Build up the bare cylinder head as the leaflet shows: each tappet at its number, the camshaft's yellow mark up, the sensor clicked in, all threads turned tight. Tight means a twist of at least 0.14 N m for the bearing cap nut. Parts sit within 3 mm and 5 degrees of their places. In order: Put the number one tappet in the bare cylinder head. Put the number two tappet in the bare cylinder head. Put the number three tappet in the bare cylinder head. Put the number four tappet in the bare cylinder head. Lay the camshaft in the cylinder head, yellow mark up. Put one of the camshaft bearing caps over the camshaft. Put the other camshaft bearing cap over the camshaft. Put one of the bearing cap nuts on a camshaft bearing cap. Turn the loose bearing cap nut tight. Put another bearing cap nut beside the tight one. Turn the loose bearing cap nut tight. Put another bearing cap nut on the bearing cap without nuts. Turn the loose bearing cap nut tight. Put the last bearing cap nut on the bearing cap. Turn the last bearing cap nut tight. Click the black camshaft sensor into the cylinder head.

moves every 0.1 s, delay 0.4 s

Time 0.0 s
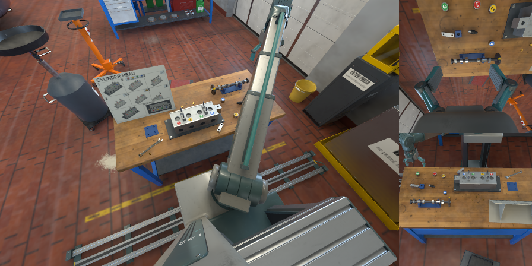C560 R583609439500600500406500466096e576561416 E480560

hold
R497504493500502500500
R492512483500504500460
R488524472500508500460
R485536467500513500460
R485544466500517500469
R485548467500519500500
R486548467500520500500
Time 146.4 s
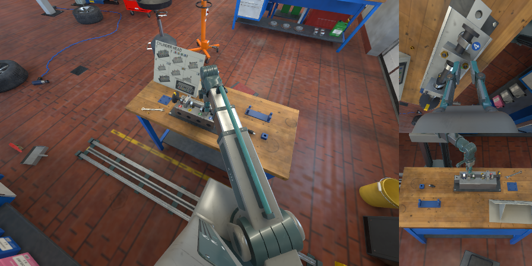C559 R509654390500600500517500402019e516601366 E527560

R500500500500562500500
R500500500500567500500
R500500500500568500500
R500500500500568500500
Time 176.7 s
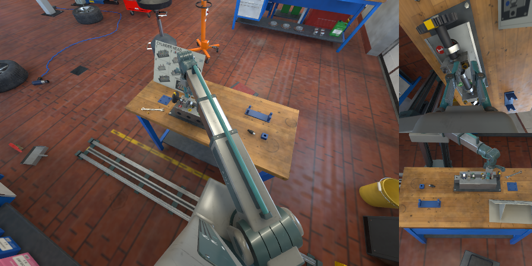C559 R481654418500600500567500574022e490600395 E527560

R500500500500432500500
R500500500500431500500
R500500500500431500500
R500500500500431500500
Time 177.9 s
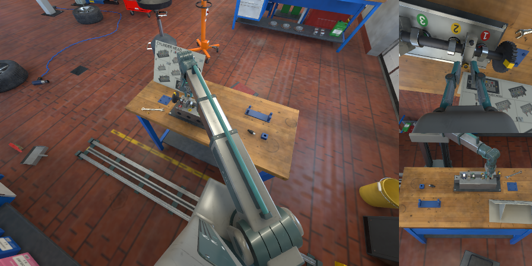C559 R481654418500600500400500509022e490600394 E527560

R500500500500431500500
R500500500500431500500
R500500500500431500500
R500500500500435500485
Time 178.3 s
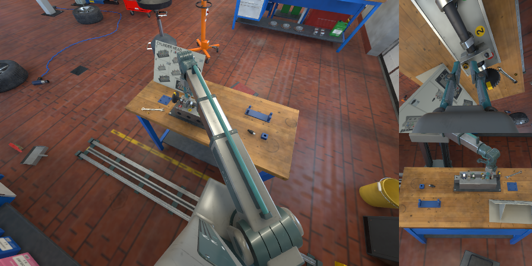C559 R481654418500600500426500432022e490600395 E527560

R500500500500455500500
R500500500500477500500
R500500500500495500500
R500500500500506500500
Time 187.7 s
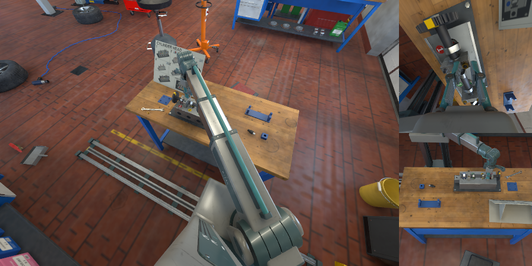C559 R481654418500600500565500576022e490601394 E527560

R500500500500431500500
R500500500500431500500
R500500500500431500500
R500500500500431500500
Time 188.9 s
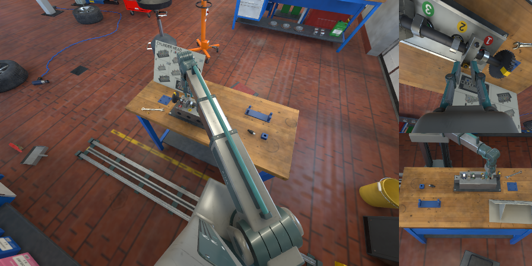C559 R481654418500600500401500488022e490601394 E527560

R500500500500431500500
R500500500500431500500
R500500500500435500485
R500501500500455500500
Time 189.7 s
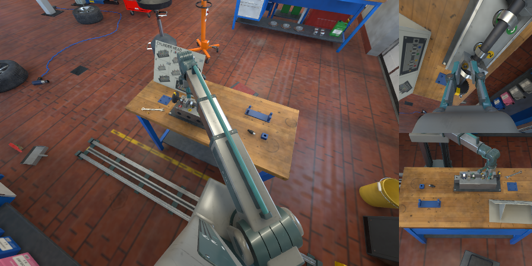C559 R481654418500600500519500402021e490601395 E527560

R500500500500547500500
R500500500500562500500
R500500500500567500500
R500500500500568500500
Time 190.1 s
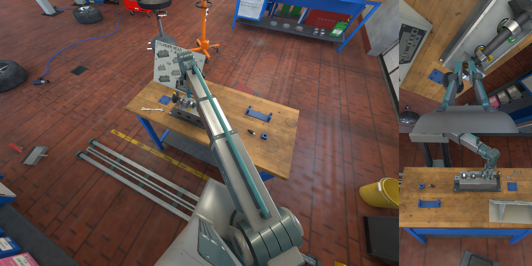C559 R481654418500600500526500403013e490601395 E527560

R500500500500568500500
R500500500500568500500
R500500500500568500500
R500500500500568500500
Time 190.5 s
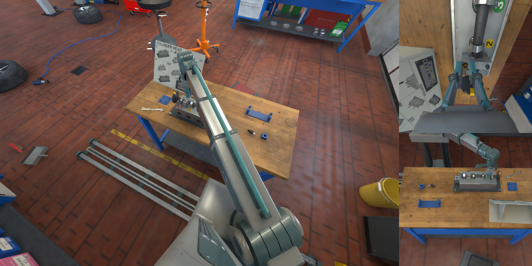C559 R481654418500600500455500410012e490601394 E527560

R501500501500569500500
R501500501500569500500
R501500501500569500500
R501500501500568500500
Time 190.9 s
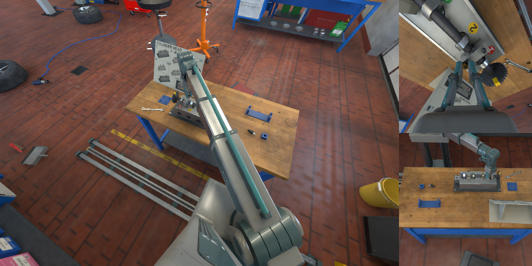C559 R481655418500600500404500472012e490601394 E527560

R501500500500568500500
R501500500500568500500
R501500500500568500500
R501500500500569500500
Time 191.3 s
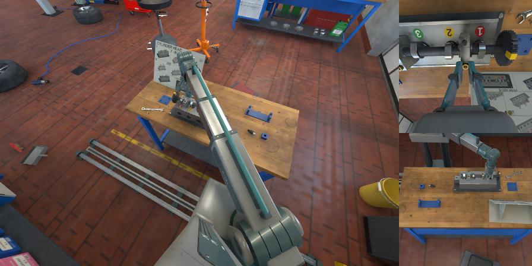C559 R481655418500600500415500552012e490601394 E527560

R501500500500569500500
R501500500500569500500
R501500500500564500500
R501500500500545500500
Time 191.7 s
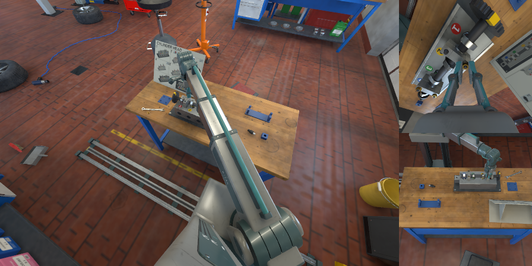C559 R481655418500600500481500598012e490601394 E527560

R501500500500523500500
hold
hold
hold
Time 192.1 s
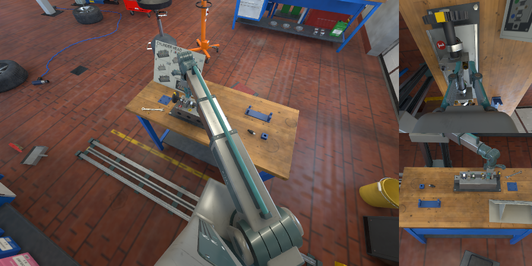C559 R481655418500600500557500582012e490601394 E527560

R501500500499500500510
R501500500499500500509
hold
hold
R500500500500496500500
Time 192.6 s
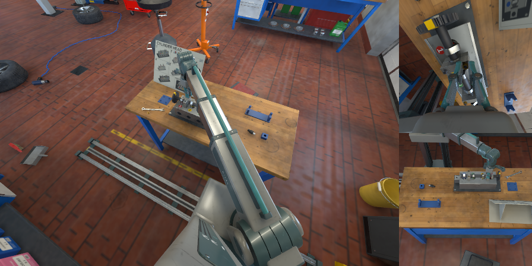C559 R481655418500600500567500574012e490601394 E527560

R500500500500476500500
R500500500501454500500
R500500500501438500500
R500500500500433500500
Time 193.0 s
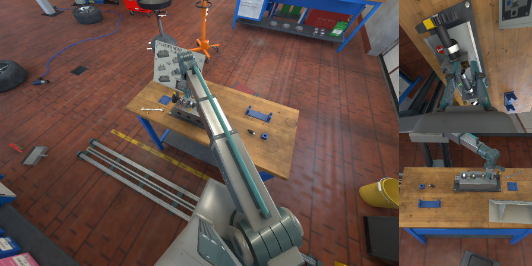C559 R481655418500600500567501574022e490601395 E527560

R500500500500432500500
R500500500500431500500
R500500500500431500500
R500500500500431500500
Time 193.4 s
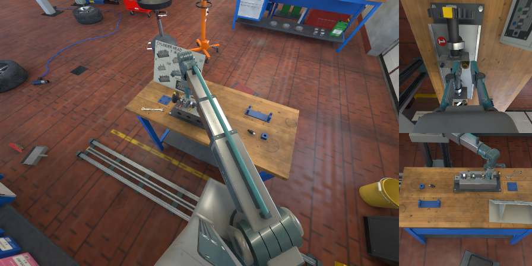C559 R481655418500600500529500596022e490601394 E527560

R500500500500431500500
R500500500500431500500
R500500500500431500500
R500500500500431500500
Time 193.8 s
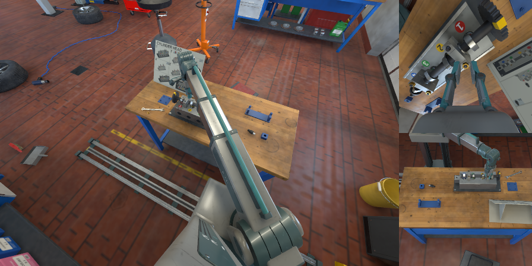C559 R481655418500600500449500586022e490601394 E527560

R500500500500431500500
R500500500500431500500
R500500500500431500500
R500500500500431500500
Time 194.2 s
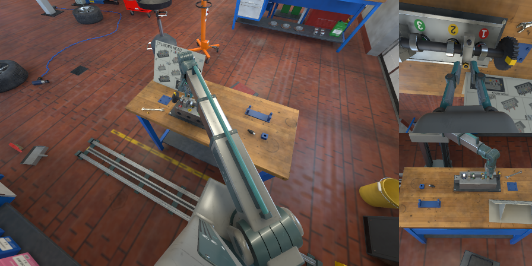C559 R481655418500600500402500519022e490601394 E527560

R500500500500431500500
R500500500500432500500
R500500500500432500500
R500500500500435500485
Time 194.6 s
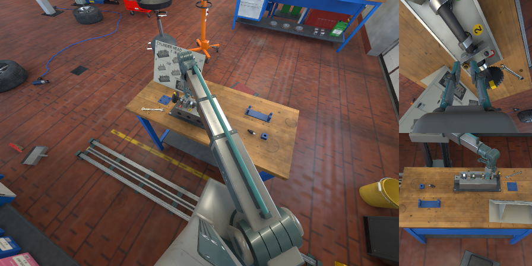C559 R481655418500600500420500440022e490601395 E527560

R500500500500454500500
hold
R500500500500494500500
R500500500500505500500
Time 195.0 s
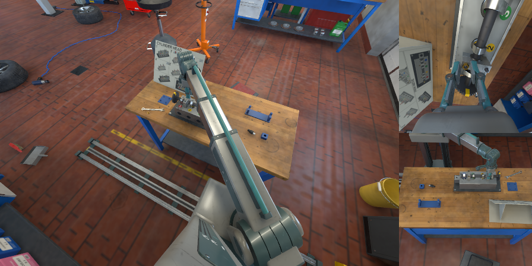C559 R481655418500600500491500400022e490601395 E527560

R500500500500526500500
R500500500500547500500
R500500500501561500500
R500500500500566500500
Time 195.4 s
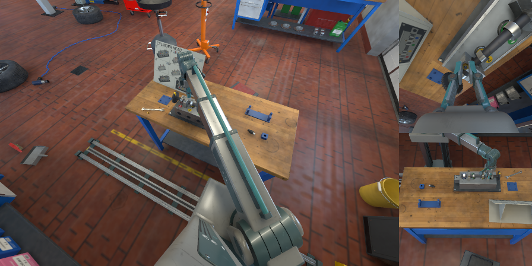C559 R481655418500600500530500405013e490601395 E527560

R500500500500567500500
R500500500500568500500
R500500501500568500500
R500500501500567500500
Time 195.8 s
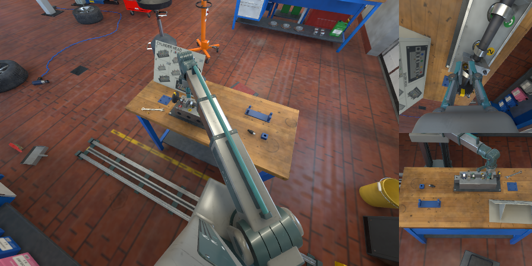C559 R481655418500600500486500401013e490601395 E527560

R500500501500567500500
R500500501500567500500
R500500501500568500500
R501500501500568500500
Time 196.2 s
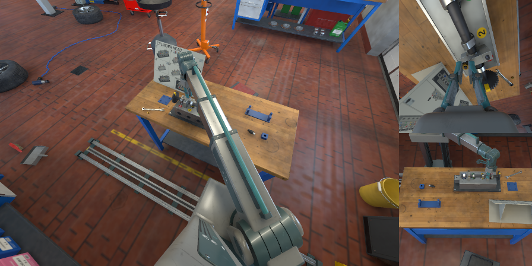C559 R481655417500600500418500443012e490601394 E527560

R501500501500568499500
R501500501500567499500
R501500501500567499500
R501500501500567500500
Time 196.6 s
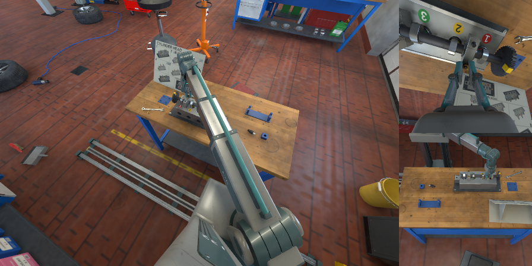C559 R481655417500600500402500521012e490601394 E527560

R502500501500568500500
R502500500500567499500
R502500500500564499500
R502500500500557499500
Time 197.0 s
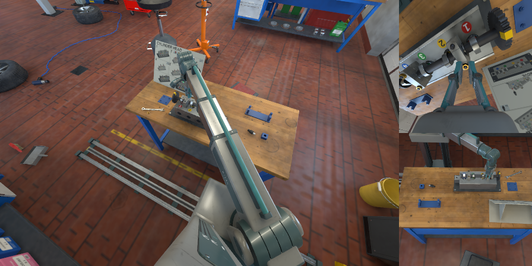C559 R481655418500600500448500586012e490601395 E527560

R502500500500545499500
R502500500500533499500
R502500499500520500500
hold
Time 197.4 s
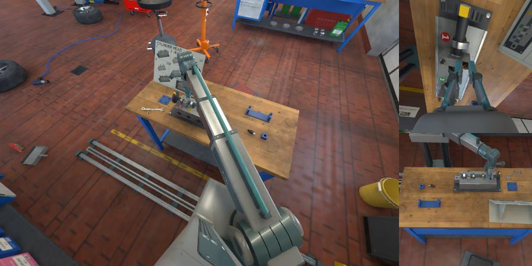C559 R481655418499600500526500597012e490601395 E527560

hold
R501500500
hold
R501500500500500499513
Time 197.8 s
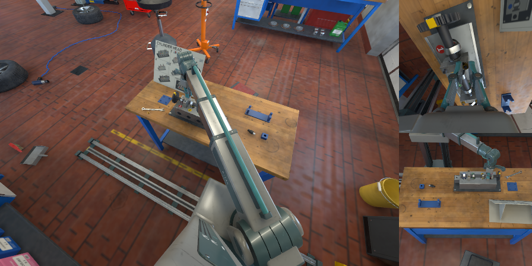C559 R481655418500600500565500576013e490601395 E527560

hold
hold
hold
R499497499500499500500
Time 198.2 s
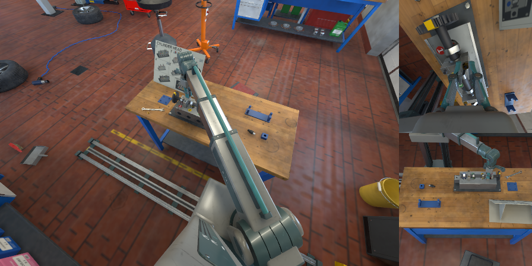C559 R481655418499600500567500574013e490601395 E527560

R493482499500493500500
R485467499500484500500
R467465498500470500500
R451476496500459500500
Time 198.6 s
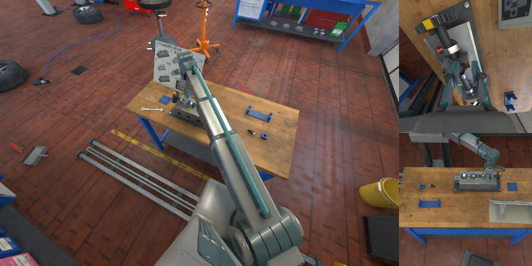C559 R481655418500600500567500574026e490601394 E527560

R439493495500453500500
R434505494500451500500
R434512494500450500500
R434515494500450500500
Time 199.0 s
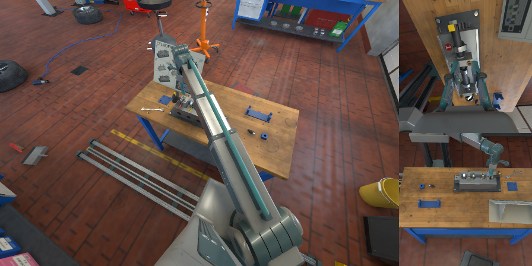C559 R474645417500600500548500588026e486593394 E527560

R435516495499450500500
R435517495499450500500
R435517495500450501500
R435518494500450501500
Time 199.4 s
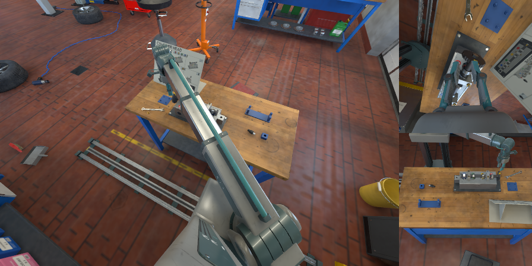C559 R452646415500600500490500600026e466593393 E527560

R438523494500450501500
R443531495500450500500
R453542496500450500500
R464551497500453500500
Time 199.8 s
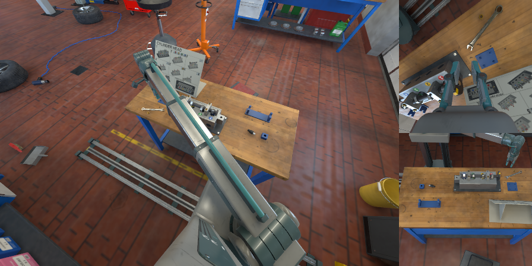C559 R429652413500600500435500576026e445598393 E527560

R478552498500463500500
R488547499500476501500
R496530500500488501500
R499514500
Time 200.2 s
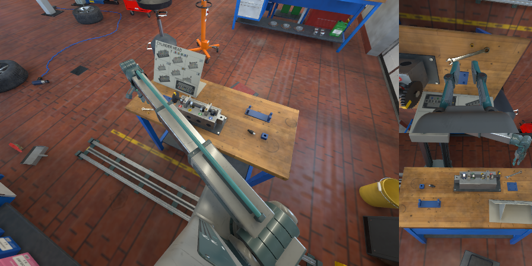C559 R409664412501600500403501525026e426607392 E527560

hold
hold
hold
R500514500500502500500
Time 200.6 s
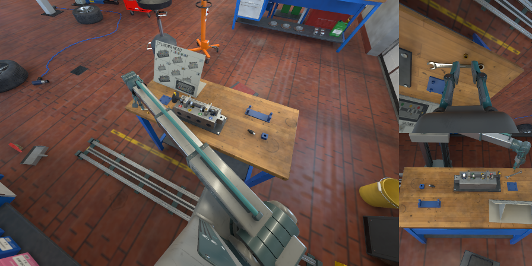C559 R405679411500600500400500496026e421621392 E527560

R500526499500504500500
R500532499
R499526500
R500516500500501500500
R500508500
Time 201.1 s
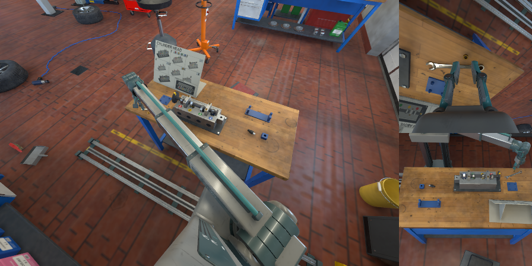C559 R405680411500600500400500497026e421623392 E527560

R500503500
hold
R500500500500500500481
R500500500
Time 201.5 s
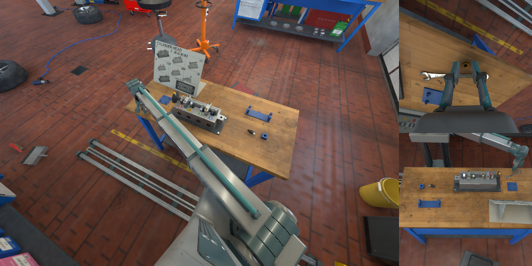C559 R405690411500600500400500500026e421632392 E527560

hold
hold
hold
hold
